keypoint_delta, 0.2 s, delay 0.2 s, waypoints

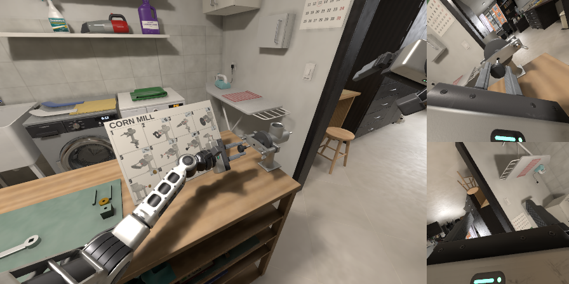R 396 90 385, 21 47 86, -86 -33 39, 110. L 100 343 501, 88 0 47, 29 78 -55, 28. Base. Head 14 32. Camera 1354, 0 53 85, 100 0 0

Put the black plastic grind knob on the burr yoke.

R500500500 L504501501492478516508522485 B500500500 E499500
